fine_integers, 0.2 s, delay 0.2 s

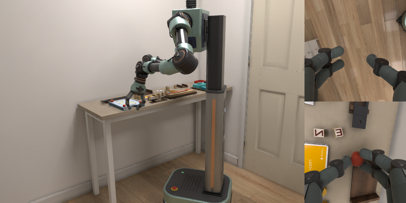R 555 -265 107, 39 -2 -92, 85 -37 37, 11, tips 0 -14 144, 12 14 146, -12 14 146. L 311 370 113, 25 15 -96, -75 -60 -29, 35, tips 0 27 146, 12 -26 147, -12 -25 146. Base. Camera -333 1735 539, 35 -90 -26, -94 -35 -3
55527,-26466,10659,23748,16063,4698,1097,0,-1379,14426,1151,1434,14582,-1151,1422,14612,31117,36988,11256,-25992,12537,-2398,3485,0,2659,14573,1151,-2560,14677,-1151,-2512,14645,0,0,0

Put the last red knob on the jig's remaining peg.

55220,-26136,10939,23710,16043,4683,0,0,-377,14024,1151,571,14288,-1151,642,14379,30798,37350,11210,-25997,12540,-2456,3492,0,2663,14567,1152,-2549,14683,-1152,-2522,14639,-2643,1553,1682
